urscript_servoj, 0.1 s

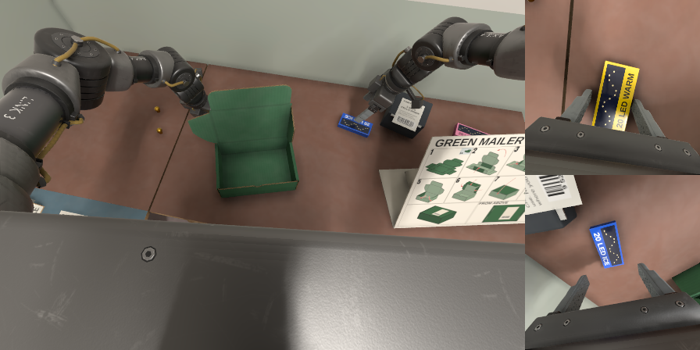R joints 84 27 -126 59 -37 22 -114, 651 -287 101, 11 27 -96, -92 38 0, 87. L joints 73 17 -122 54 -36 -2 -59, 661 232 15, 29 -7 -96, -23 -97 0, 71. Torso joints 851. Base. Camera 110 3 744, 41 3 -91, 6 -100 0
servoj([1.4616, 0.4699, -2.1950, 1.0270, -0.6491, 0.3787, -1.9954]) # right
rq_move(53) # right
servoj([1.2729, 0.2887, -2.1350, 0.9338, -0.6230, -0.0366, -1.0212]) # left
rq_move(89) # left
set_torso([0.851])
set_base([0.000, 0.000, 0.0000])

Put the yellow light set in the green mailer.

servoj([1.2725, 0.2870, -2.1351, 0.9307, -0.6241, -0.0345, -1.0216]) # left
rq_move(96) # left
set_base([0.000, 0.000, 0.0002])
